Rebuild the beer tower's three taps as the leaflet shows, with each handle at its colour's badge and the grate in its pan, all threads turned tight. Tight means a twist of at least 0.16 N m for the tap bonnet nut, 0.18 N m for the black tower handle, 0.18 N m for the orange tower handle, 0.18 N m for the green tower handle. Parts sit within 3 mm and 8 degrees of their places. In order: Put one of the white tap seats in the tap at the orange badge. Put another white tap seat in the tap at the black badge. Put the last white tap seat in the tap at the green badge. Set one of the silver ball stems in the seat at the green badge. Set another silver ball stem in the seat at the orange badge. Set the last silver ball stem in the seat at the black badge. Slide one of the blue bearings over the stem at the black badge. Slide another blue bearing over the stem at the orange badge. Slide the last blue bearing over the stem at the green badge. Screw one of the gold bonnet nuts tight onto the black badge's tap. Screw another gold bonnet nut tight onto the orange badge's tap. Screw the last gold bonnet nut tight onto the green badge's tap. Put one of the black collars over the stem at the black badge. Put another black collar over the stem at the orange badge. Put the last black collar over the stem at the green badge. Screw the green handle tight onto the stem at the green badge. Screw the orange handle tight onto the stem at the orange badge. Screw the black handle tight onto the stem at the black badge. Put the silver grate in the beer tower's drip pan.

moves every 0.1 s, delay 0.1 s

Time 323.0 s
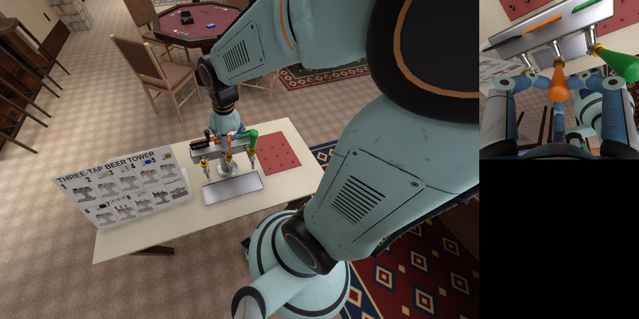C559 R489611334500600500583500444028t500477632i519510632m481511633e534506273

R500501500500448500500t500498500
R500500500500444500500i501501500
R500500500500445500500
R500500500500445500500m499501500
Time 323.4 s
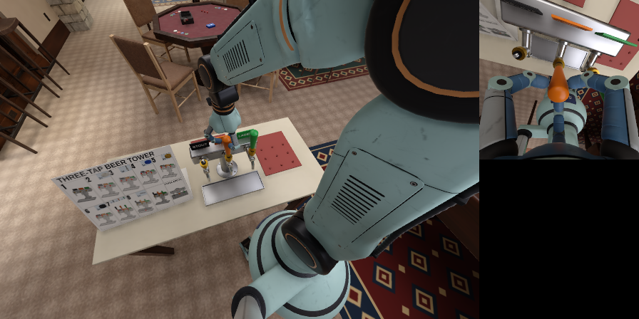C559 R489612334500600500599500515033t500474632i521511632m479511633e534506273

R500500500500444500500t500500501i501501501
R500500500500445500500m499501500
R500500500500445500500
R500500500500444500500
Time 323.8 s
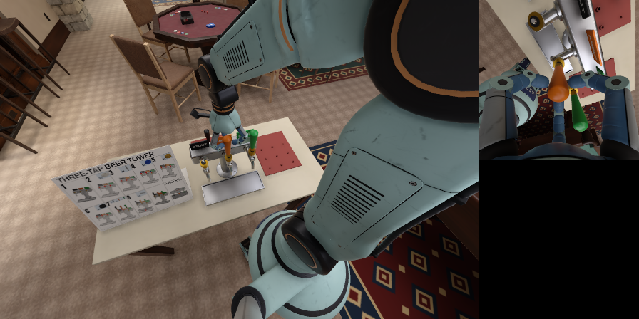C559 R489612334500600500556500583034t500474633i522512632m478512633e533506273

R500500500500444500500
R500500500500444500500
R500500500500445500500
R500500500500445500500
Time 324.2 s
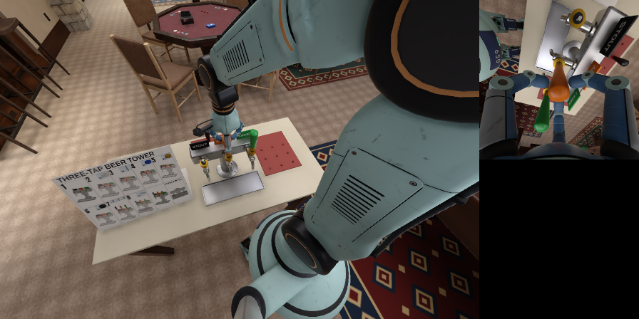C559 R489612334500600500475500597034t500474633i522512633m478512633e533506273

R500500500500445500500
R500500500500445500500
R500500500500445500500
R500500500500444500500
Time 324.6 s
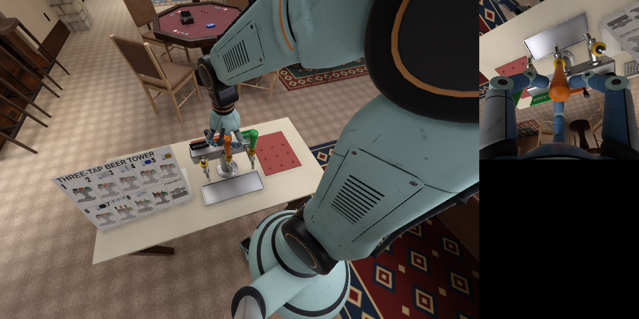C559 R489612334500600500412500547034t500474633i522512633m478512633e534506273

R500500500500444500500
R500500500500444500500
R500500500500445500500
R500500500500445500500
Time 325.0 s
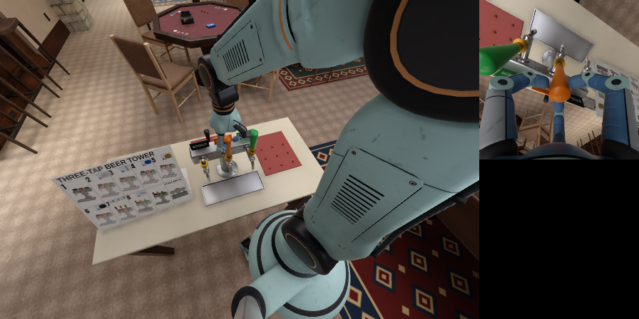C559 R489612334500600500406500466034t500474633i522512633m478512633e533506273

R500500500501445500500
R500500500501445500500
R500500500500445500500
R500500500500444500500t500506500i496498500m505498500
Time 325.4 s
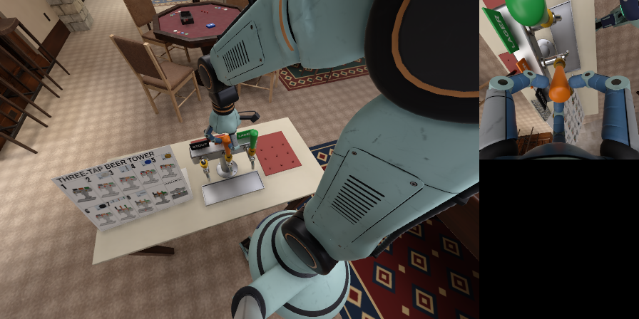C559 R489612334500600500462500408034t500474633i522512633m478512633e534506273

R500500500500445500500
R500500500500448500500i495498500
R500500500500467500500t500499500i499500500m501500500
R500500500500488500500t500500499i497498498m504498498
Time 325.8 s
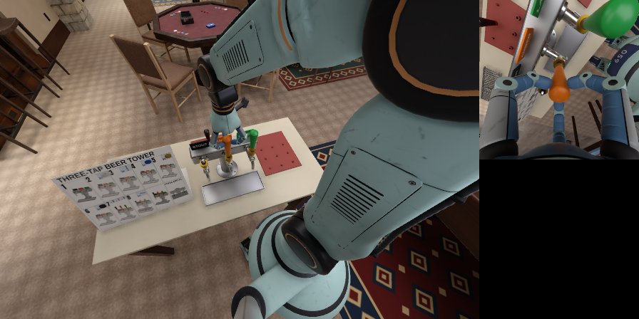C559 R489612334500600500536500407028t500479633i519511633m480511633e533506273

Rt500503497i495496496m507497495
Rm506497496
R500499501500504500500t500503498i496497497
R500499501500523500500
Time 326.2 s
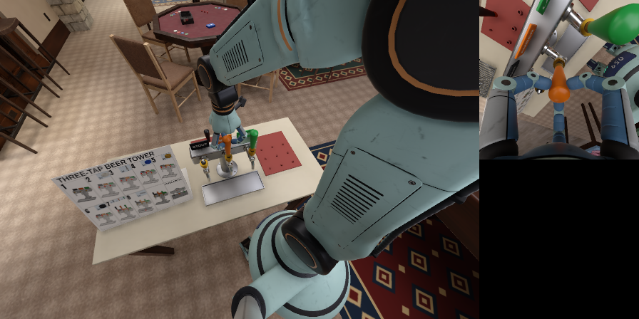C559 R489612334500600500540500408026t500479632i518511632m481510632e533506274

R500499500500544500500t500502499
R500499500500554500500i495497497m506496497
R500500501500555500500t500503499i494497497
R500500501500556500500t500504498i493497496m507495496
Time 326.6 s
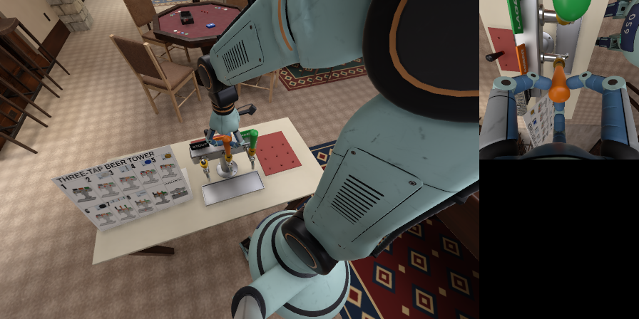C559 R489612334500600500477500403026t500479632i519510632m482511632e533506273

R500499500500556500500
R500499501500555500500
R500500501500555500500m506495496
R500499501500556500500
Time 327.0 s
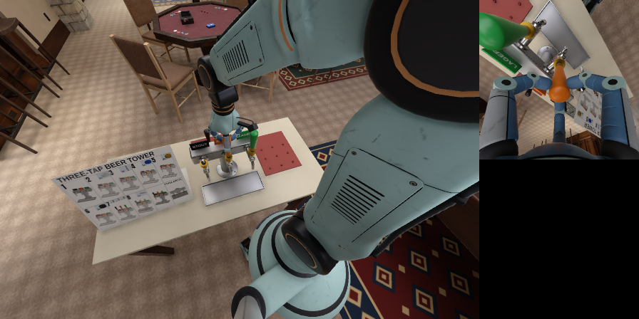C559 R489612334500600500413500451026t500479632i519510632m482511632e533506273

R500499501500556500500
R500500501499555500500
R500500501499556500500
R500499501500555500500
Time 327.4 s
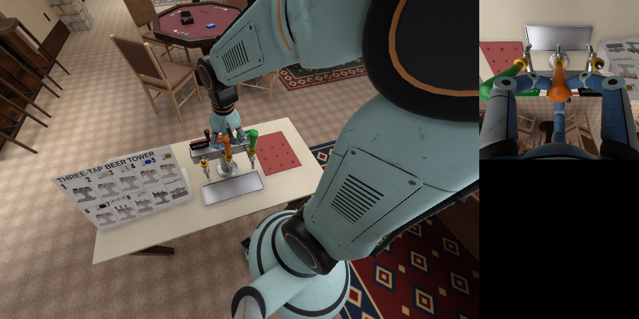C559 R489612334500600500405500532026t500479632i519509632m482511632e533506274

R500499501500556500500
R500500501500556500500
R500500501500556500500
R500499501500555500500i492498496m505495496
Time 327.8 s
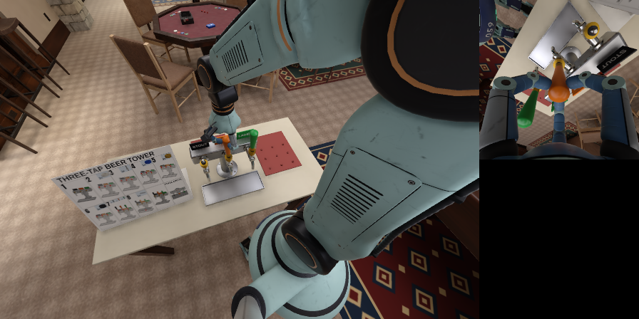C559 R489612334500600500460500592026t500479632i519509632m482510632e533506274

R501499501500556500500
R501500500500556500500
R500499500500556500500
R500499500500555500500
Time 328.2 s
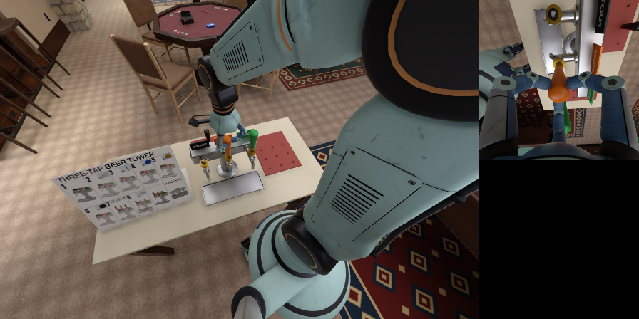C559 R489612334500600500541500591026t500479632i518509632m482510632e533506274

R501500500500555500500
R501500500500555500500
R500499500500556500500
R500499500500555500500
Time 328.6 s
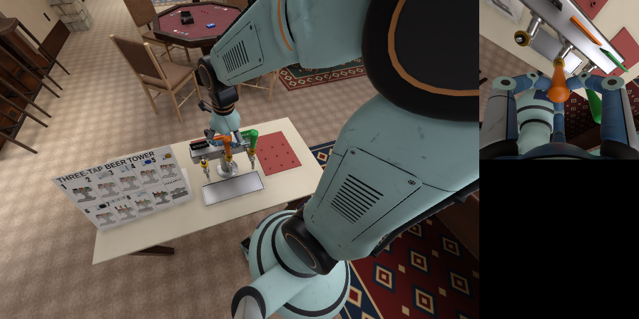C559 R489612334500600500595500531026t500479632i518509632m481510632e533506274

R500500500500555500500t500503499i495498498m505496497
R500500500500555500500t500501499i498499499m502499499
R500499500500549500500t500499500i501500500m499500500
R500500501500510500500t500497500i503502500m497501500
